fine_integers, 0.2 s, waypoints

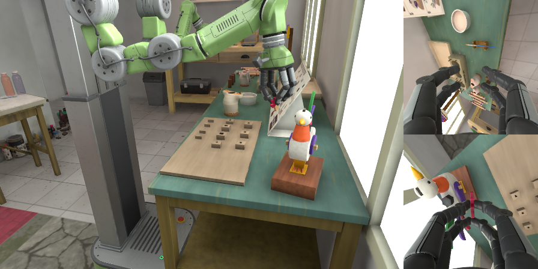R 606 -121 248, 17 -4 -98, -84 51 -17, 0, tips 19 -4 146, 18 10 146, -18 5 145, -18 -4 145. L 223 657 300, 50 27 -82, -86 11 -49, 40, tips 18 28 146, 18 -28 146, -18 -28 146, -18 28 147. Base. Camera 611 -917 490, -27 87 -41, 96 28 -4
60634,-12077,24819,-14832,26139,-1885,0,1859,-433,14611,1842,1048,14629,-1842,471,14468,-1842,-421,14528,22302,65688,30024,-17682,18361,-2160,3970,1829,2778,14645,1842,-2792,14618,-1842,-2802,14645,-1842,2810,14654,0,0,0

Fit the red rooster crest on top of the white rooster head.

62929,-14097,26448,-16742,26231,-2212,0,1892,2833,12238,1842,-3605,10874,-1842,-3644,11006,-1842,3772,10945,22283,65682,30027,-17682,18380,-2186,3980,1828,2849,14610,1842,-2794,14605,-1842,-2761,14617,-1842,2771,14626,-1,10,3
